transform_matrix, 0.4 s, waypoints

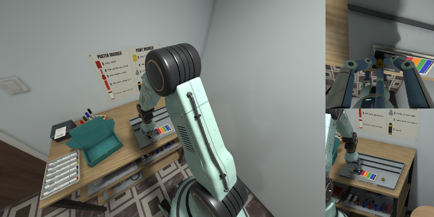R 411 -28 60, 0 0 -100, -47 -88 0, 20, tips 0 -18 145, 16 10 146, -15 10 145. Base. Camera 35 159 713, 55 -45 -70, -63 -78 0
matrix: 0.884 -0.467 0.000 0.411 -0.467 -0.884 -0.005 -0.028 0.002 0.004 -1.000 0.060; gripper: 0.020; thumb: 0.000 -0.018 0.145; index: 0.016 0.010 0.146; middle: -0.015 0.010 0.145
base: 0.000 0.000 0.000

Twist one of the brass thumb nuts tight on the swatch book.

matrix: 0.175 -0.985 0.001 0.411 -0.984 -0.175 -0.010 -0.028 0.010 0.001 -1.000 0.060; gripper: 0.005; thumb: 0.000 -0.012 0.142; index: 0.007 0.006 0.142; middle: -0.007 0.004 0.141
